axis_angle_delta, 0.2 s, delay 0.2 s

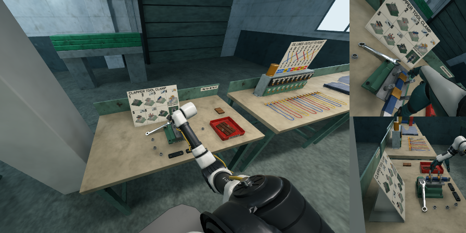R 522 -396 1012, -3 -11 -99, 96 -27 0, 96, tips 15 -12 123, 23 105 124, 6 103 125, -10 40 66, -21 39 59. Base. Camera 63 -50 1568, 65 -41 -65, -53 -85 0

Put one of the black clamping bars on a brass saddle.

position: -0.9 1.1 0.1; rotation: 0.93 -0.38 -0.01 0.3; gripper: 7.6; thumb: -0.1 1.6 0.1; index: 0.0 -1.5 0.1; middle: 0.1 -0.9 0.0; ring: 0.0 0.0 0.0; little: 0.0 0.0 0.0
base: 0.0 0.0 0.0
